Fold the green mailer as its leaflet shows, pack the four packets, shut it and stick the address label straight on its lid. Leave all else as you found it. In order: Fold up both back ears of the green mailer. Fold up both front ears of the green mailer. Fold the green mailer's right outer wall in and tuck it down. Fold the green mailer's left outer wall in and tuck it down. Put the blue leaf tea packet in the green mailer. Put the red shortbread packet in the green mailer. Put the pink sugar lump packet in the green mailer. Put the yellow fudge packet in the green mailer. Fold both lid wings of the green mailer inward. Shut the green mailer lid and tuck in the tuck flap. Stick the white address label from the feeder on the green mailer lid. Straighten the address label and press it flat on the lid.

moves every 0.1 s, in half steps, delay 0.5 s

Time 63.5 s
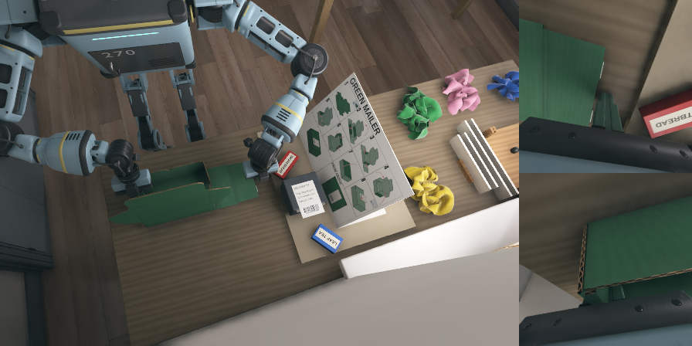C569 R422771321513588454596500527009e339708349 L519775349501600501596499527000e553698414

L493480495498500502500
L489468496492500501500
L485460495488502500500
L479458494484502497500
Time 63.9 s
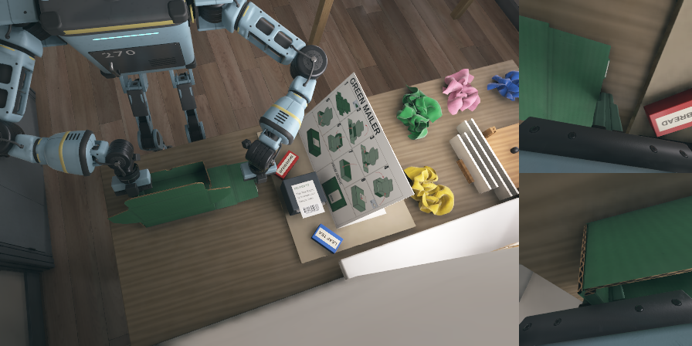C569 R422771321513588454596500527009e339708349 L517775348501600501596499527000e552698412

R496518499 L473458493482500497500
L463460492482500497500
L457464489482502499500
L455472488482502501500
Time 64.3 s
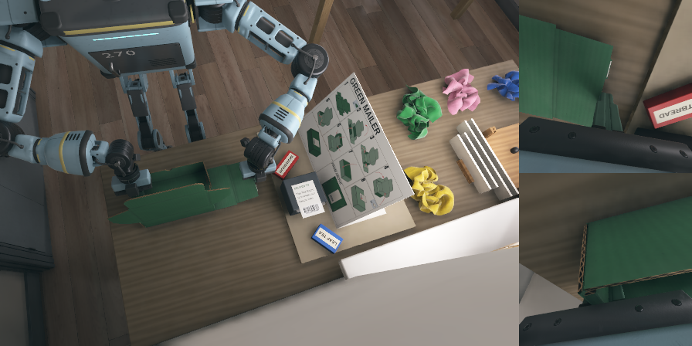C569 R422771321513588454596500527009e339708349 L517771347502600498596499527000e552697412

L455486488481500505500
L457520489483500505500
L463550492486500502500e489524492
L475570494488500500500
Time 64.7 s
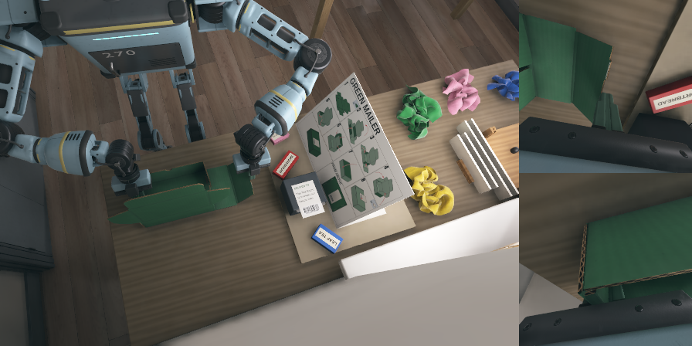C569 R422771321513588455596500527009e339708349 L512762345506599485596499527000e554694414

L484576497492500499500
L491580503498500498500
R498516498 L490532490
L493498495493500505500
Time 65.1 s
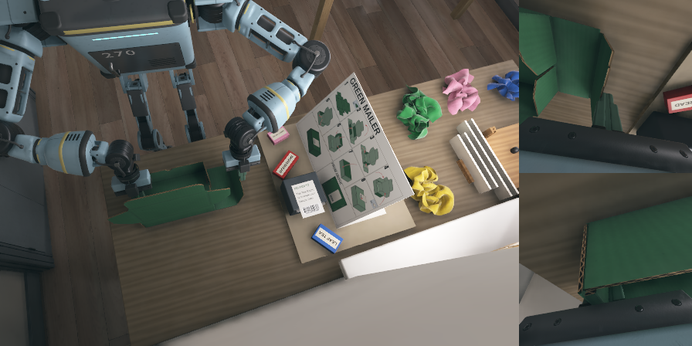C569 R422771321513588455596500527009e339708349 L503762343504596472596504527000e554695414

L494488497488500510500
L492474497485500518500
L490466496483500526500
L485458495481500529500
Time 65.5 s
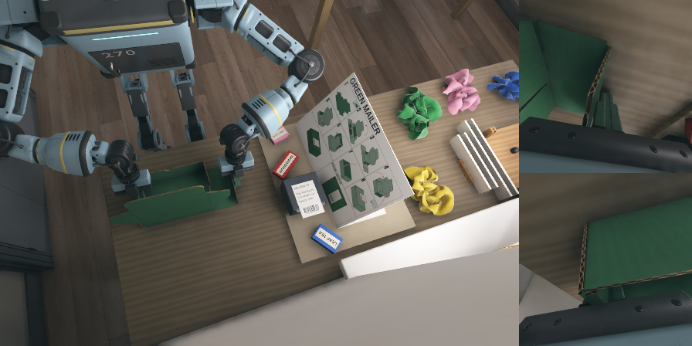C569 R422771321512589456596500527009e339708349 L500774343505594466596505527000e551702413

L479454492481498529510
L473456491481498529508
L471462491481498529528
L465470490480498523500
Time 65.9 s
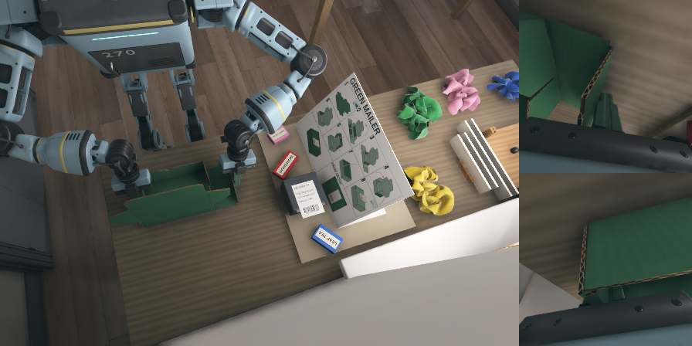C569 R422771321512588455596500527009e339708349 L499771342496591459595516527000e553701417

L460474487483498515540e500504502
L454486486489498506536e493510483
L460484483
L477486490
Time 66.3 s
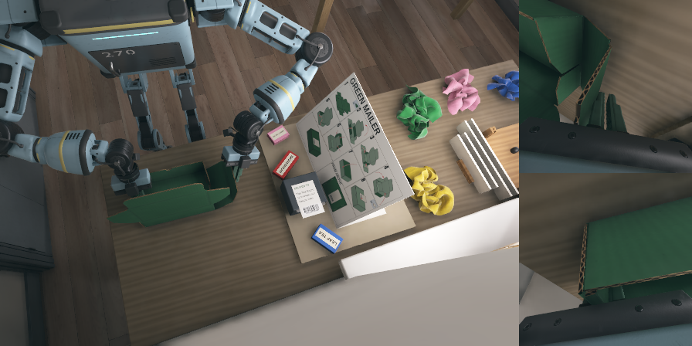C569 R422771321513588454596500527009e339708349 L496762342478583449588539526007e557699425

hold
hold
hold
L477502494500502500496
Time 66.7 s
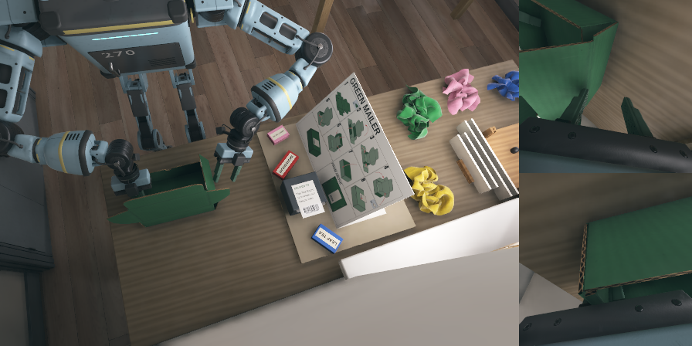C569 R422771321513588455596500527009e339708349 L488757339471576442583550524062e557699426

L451502490500502500482
L440504486
L442510486502500498500
L455514488504502487500
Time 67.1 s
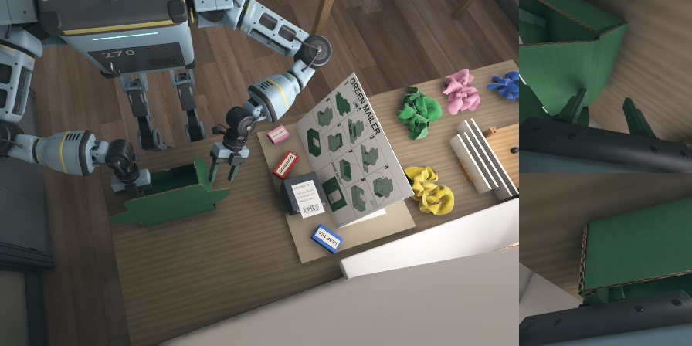C569 R422771321513588455596500527009e339708349 L486755339472575441584550523062e556700424

L479520494509500471500
L494524497510500465500e467502446
L498526500510500467500e468500450
L498520500506500479500
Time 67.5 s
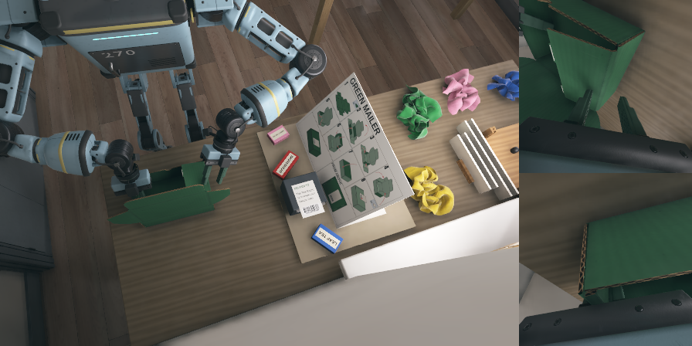C569 R422771321512589455596500528009e339708349 L477755336472575441584549523044e553703418

hold
L500504500502500498500
hold
L500504498
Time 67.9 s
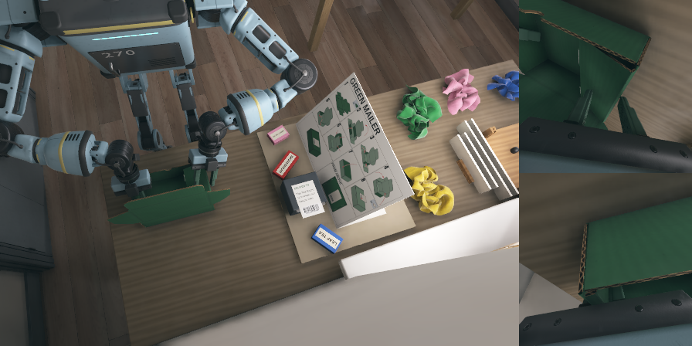C569 R422771321512589456596500528009e339708349 L473759335488583445592530525044e546706407

L502506498500500498497
L502520498504500487496
L500534500508500475500
L500540498509500469500
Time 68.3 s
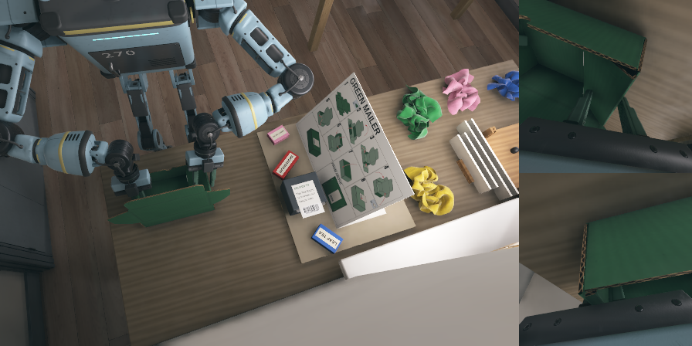C569 R422771321512589455596500528009e339708349 L473760335493584446594524526044e543707403

L502542498509500471496
L506536501506500477500
L510528502505500483494
L518514503504500487500
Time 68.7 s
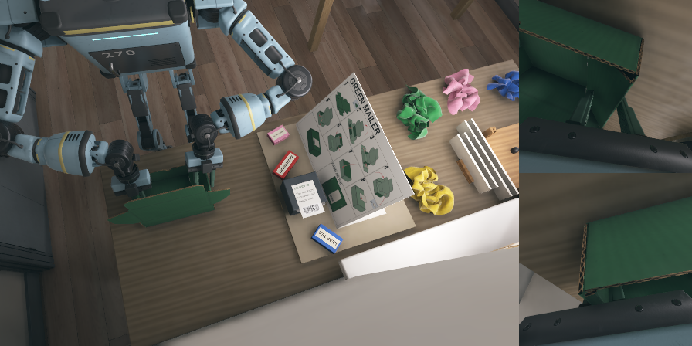C569 R422771321512589456596500528009e339708349 L473762336499585448595517526040e542707401

L522512504504500487490
L520510503504498490482
L514510502
L508514499e496498497
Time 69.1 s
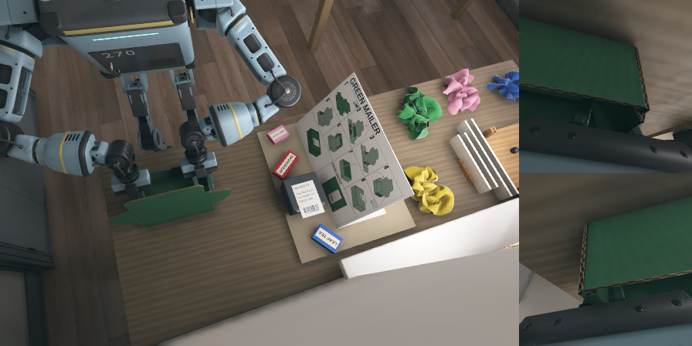C569 R422771321512589456596500528009e339708349 L474770336516586452596497526033e534710395

L508518499
L508526499
L510534500
L512542500504498490500
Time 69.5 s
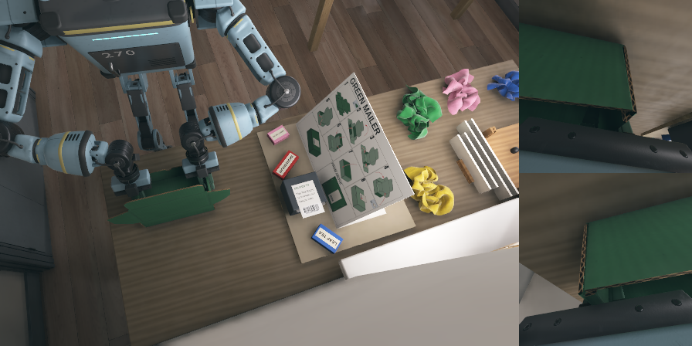C569 R422771321512589456596500528009e339708349 L476770337520586454596492526017e534710394

L514548502504500487504
L512550500
L510546500
L513544498
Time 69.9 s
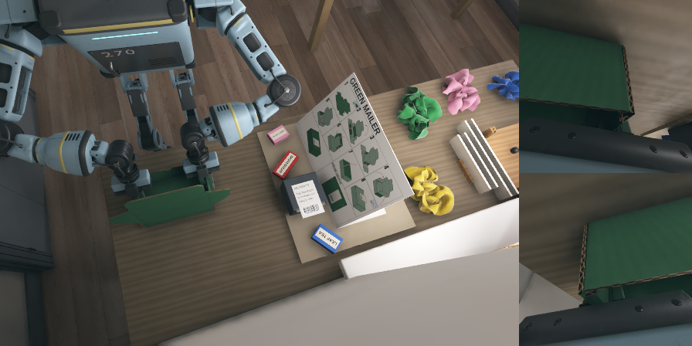C569 R422771321512589456596500528009e339708349 L476770337520586454596492526014e534709394

hold
hold
R499502496492500499525 L503514494488498510516
R499484496492502499500 L495484491486498524500e530494525
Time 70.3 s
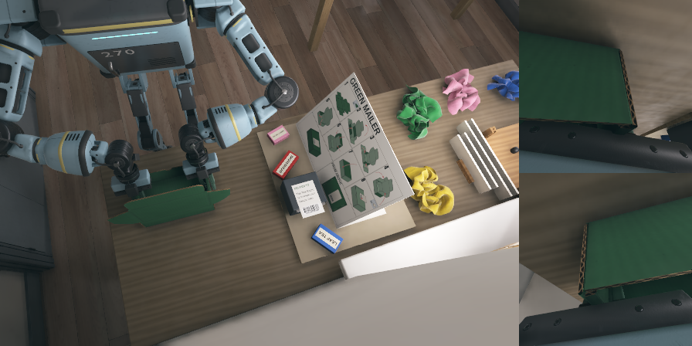C569 R422771321513589456596500528009e339708349 L477772337523587457596487525018e533710393

R499456496500502500500 L497452491493500519500e528474513
R501428496508500501500e498454486 L501424494503502509500e517458497
R501418496515500505500e505446483 L500416498513500504500e508454487
R496420497521500506500e505450485 L504416501517498507540e508454489
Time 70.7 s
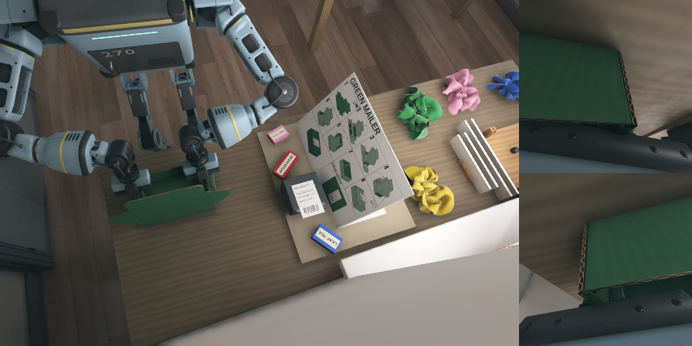C569 R422771321513589456596500528010e339708349 L477773338522588458596488525018e532710393

R470442495529500507500 L534426512515492509540e528456513
R439468491533500510500 L567434524511486508529
R420492492535500510500 L584448533507482509500
R420502492533500508500 L589460536507480509500
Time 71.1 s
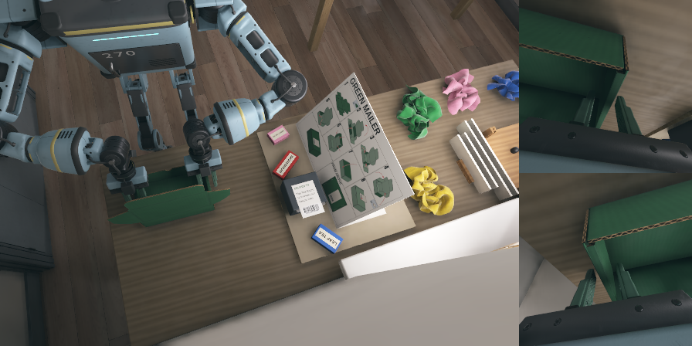C569 R421760320511591459596501527034e338703347 L476761337512591459597499526034e538705395

R450504495519502505500 L594472534507480509500
L597480535507480507500
R500504500502500502500 L599488537507482507500e539474580
L599492535507482507500e535472581
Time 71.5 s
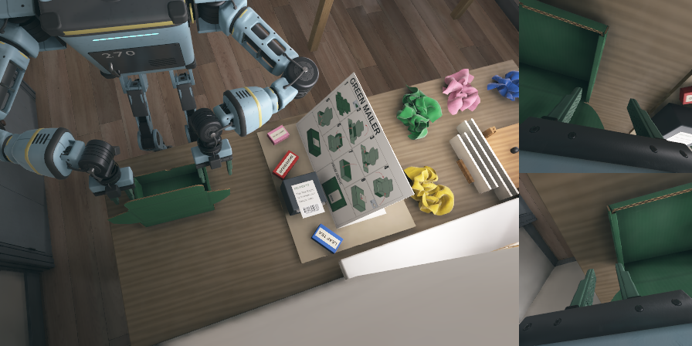C569 R412749319505598480596501527034e335694345 L486745340509595469594502534078e544695398

R500502500 L599494535507480507500
L599494535507480505500
L599494537507482505500
L601494538507482505500
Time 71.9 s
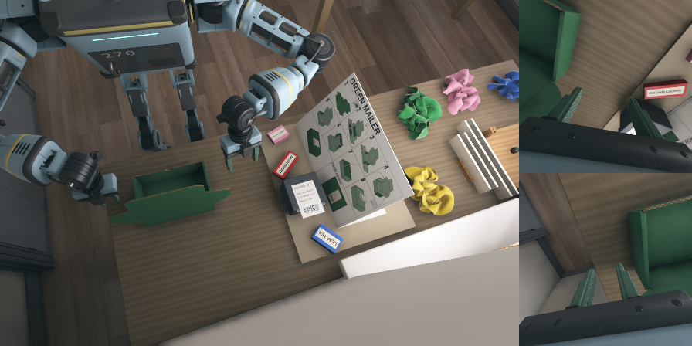C569 R403749318501600492596501526034e329693347 L507739348506597475588506548078e555690415

L599490535507480505500
L592488534507480505500
L555492522
L517498507
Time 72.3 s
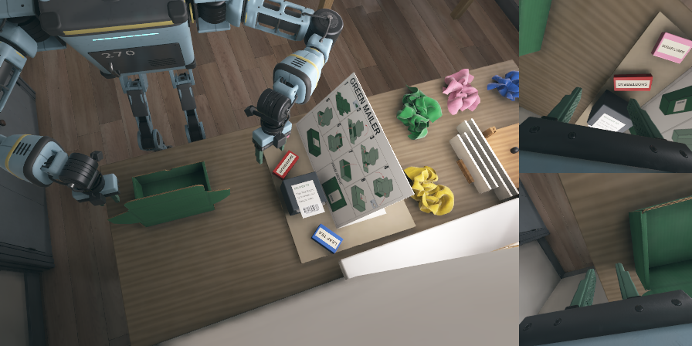C569 R403749318501600492596501527034e329693347 L529737356505598481579508560078e562685433

hold
hold
hold
hold
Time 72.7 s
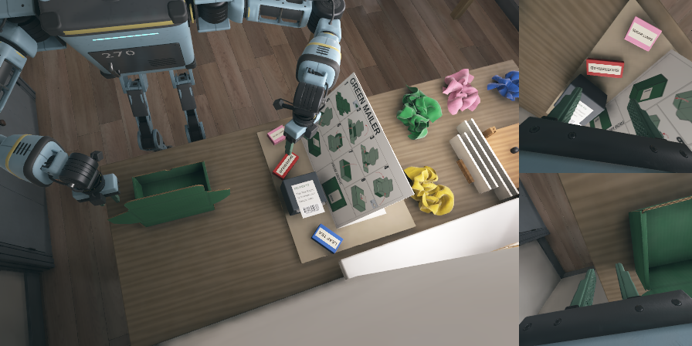C569 R403749318501600492596501527034e329693347 L549734364503599486570508571078e564681446

R500500502
R499500504
hold
hold
hold
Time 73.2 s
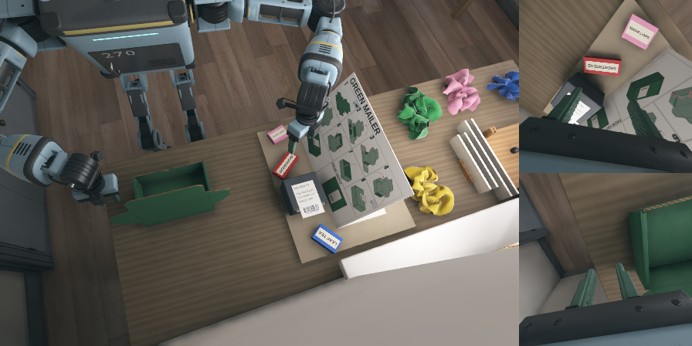C569 R403749318501600492596501527034e329693347 L550734364503599486570508571078e564681447

B501501493
B502502480
B503503464
B505504450
B506505440
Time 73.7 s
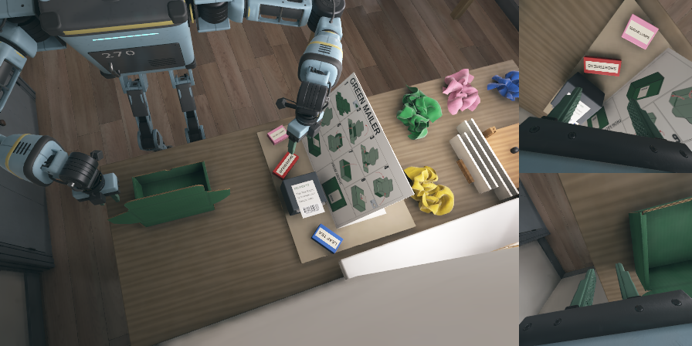C569 R403749318501600492596501527034e329693347 L550734364503599486570508571078e564681447

B506506434
B506506433
B506505436
B505504445
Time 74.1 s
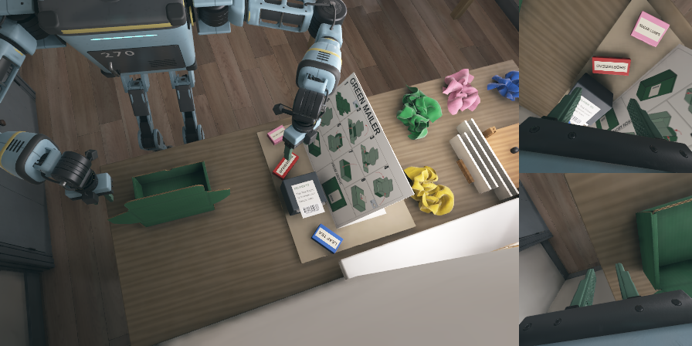C569 R396749319500600492598501521034e324693352 L545734356502599486574508567078e564681438

B504504456
B503503472
B501501488
hold
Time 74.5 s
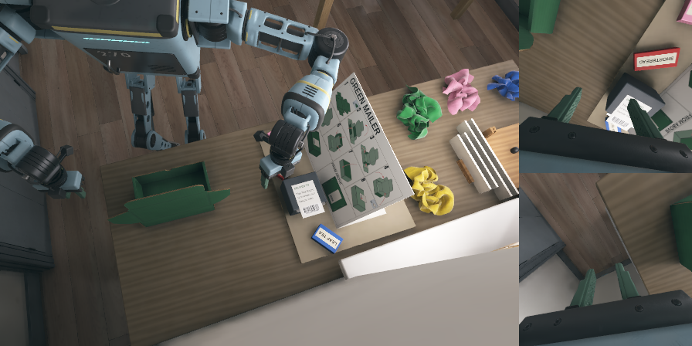C569 R374749323499600492600501501034e310693369 L527734330499599486586508551078e562681407

R498500502
hold
hold
hold
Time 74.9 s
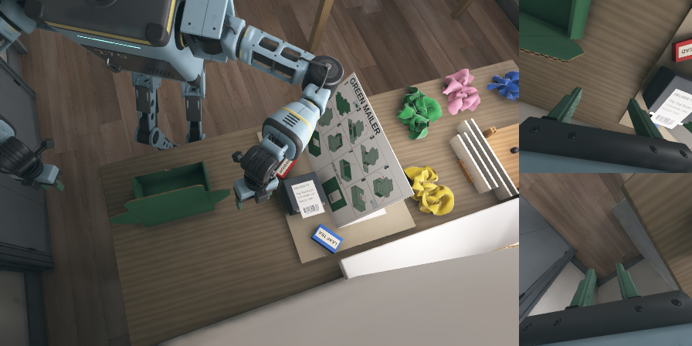C569 R359749328498600493599501488034e301693383 L512734314498599486592508539078e556681386

hold
hold
L543512487500490498500
L588522473501480496500
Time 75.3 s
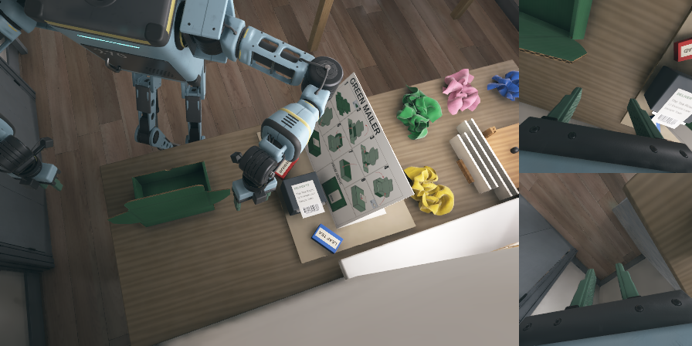C569 R358749329498600493599501487034e301693383 L511734314497599486592508539078e556681386

L607524468501476496500
L605518467501478494500
L605516467499478494500
L603516467499476494500
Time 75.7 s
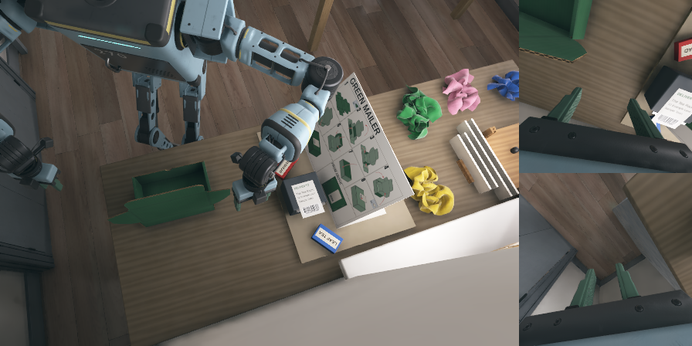C569 R358749329498600493599501487034e301693383 L512735314498599486592508539078e556681386

L605520467499476494500
L601524467499478494500
L601532469497476493500
L595544470497476493500
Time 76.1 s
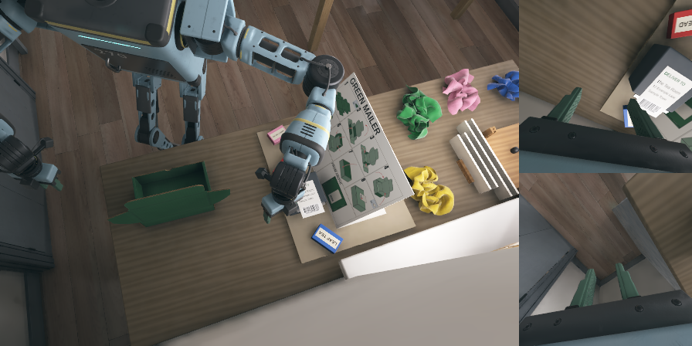C569 R358749328498600493599501487034e301693383 L535739307504599487584504555078e557681387

L588558473497474493500e477520459
L573564476497476493500
L543542483497486495500
L513516494
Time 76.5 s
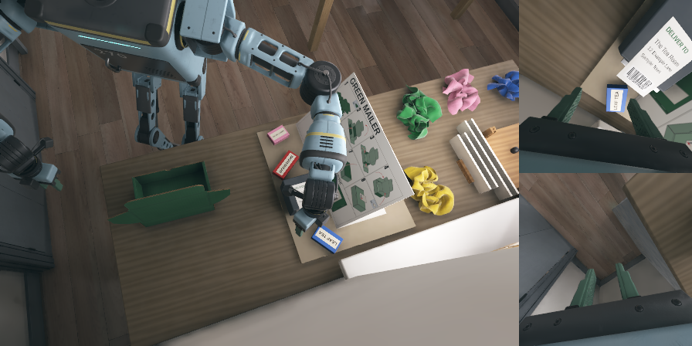C569 R358749328498600493599501487034e301693383 L558744300510599488573501569078e555683384

hold
hold
L500526498500500500497
L501550496
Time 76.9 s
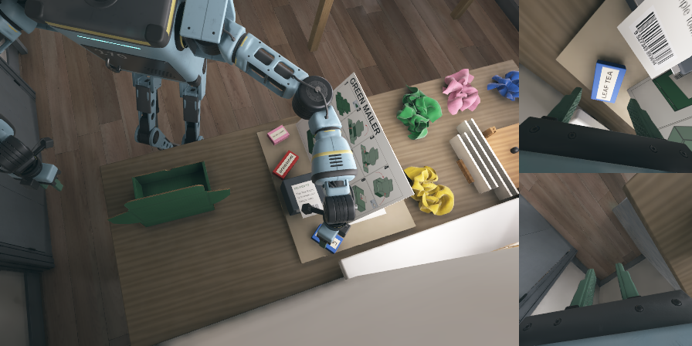C569 R358749328498600493599501487034e301693383 L576756295516598489559499581078e550688376

L499556496500500500497
L500548498
L500536500500500498497
L500522500
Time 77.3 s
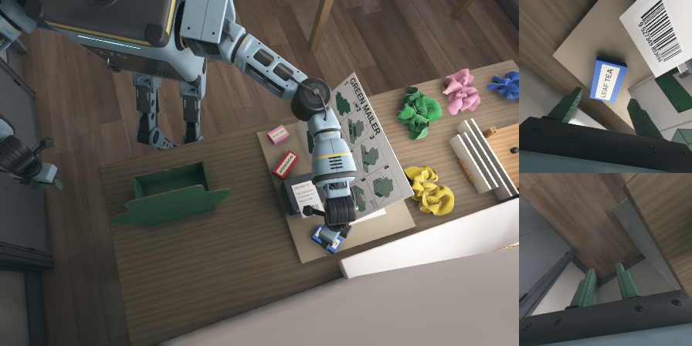C569 R358749329498600492599501487034e301693383 L577757295517598488559500581078e550689375

L500510500500500500497
hold
hold
L500500500500500500497
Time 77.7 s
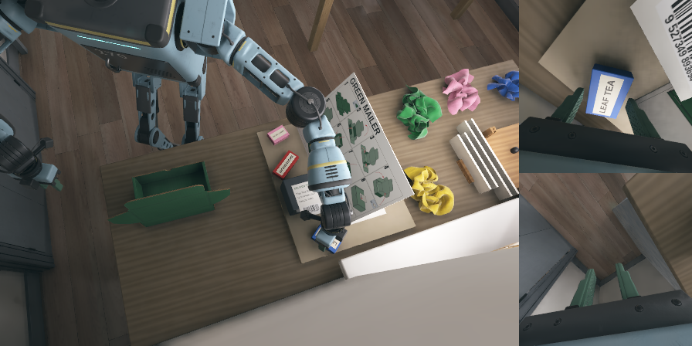C569 R358749328498600493599501487034e301693383 L577769294517598488559499581068e547693372

hold
L500500500500500500497
hold
L500500500500500500497
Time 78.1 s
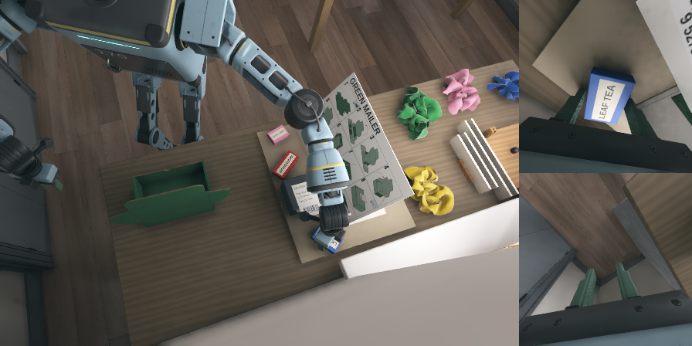C569 R358749328498600493599501487034e301693383 L577771294517598489559499581065e546695371

hold
hold
L500498500500500500497
L500494500
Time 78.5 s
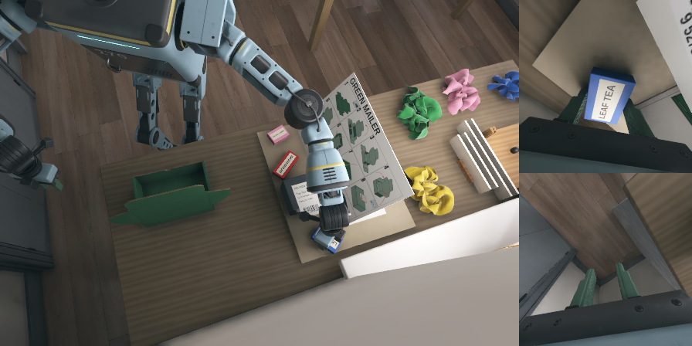C569 R358749328498600493599501487034e301693383 L577771294517598489559499581059e546695371

L500482500
L498466500
L492438499
L484412497
L477402502
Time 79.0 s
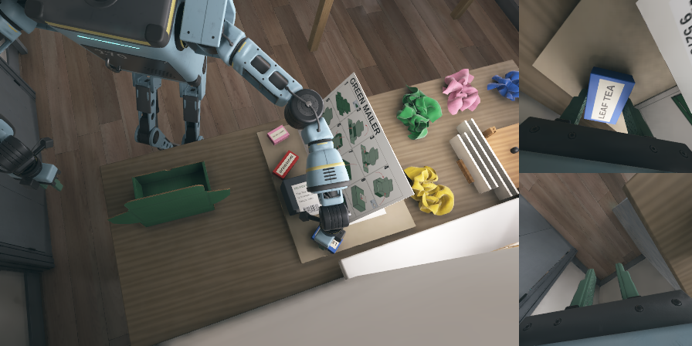C569 R358749328498600493599501487034e301693383 L577771294517598489559499581057e546695371

L469404513
L458416531
L448432552
L440454567507502497500
